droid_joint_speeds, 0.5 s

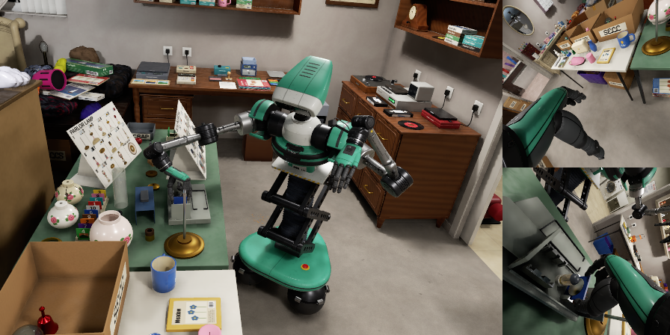R joints 94 32 -57 40 104 -106 -129, 646 -254 826, 26 24 -94, -69 73 -1, 32, tips 15 15 124, 15 78 126, 7 45 63, -10 43 56, -22 41 51. L joints 79 65 -14 117 74 -111 33, 483 324 1048, 1 0 -100, -100 -1 -1, 96, tips 15 12 123, 21 -106 124, 4 -106 125, -13 -107 122, -28 -104 102. Torso joints 125. Base. Camera 1691 652 1701, -77 -44 -46, -53 85 8

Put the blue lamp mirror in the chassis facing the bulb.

[0.00, 0.00, 0.00, 0.00, 0.00, 0.00, 0.00, 0.61, -0.002, -0.037, 0.004, -0.002, 0.037, 0.005, 0.000, 0.000, 0.000, 0.000, 0.000, 0.000, 0.000, 0.000, 0.000, 0.00, 0.00, 0.00, 0.00, 0.00, 0.00, 0.00, 0.00, 0.000, 0.000, 0.000, 0.000, 0.000, 0.000, 0.000, 0.000, 0.000, 0.000, 0.000, 0.000, 0.000, 0.000, 0.000, 0.000, 0.000, 0.000, 0.000]
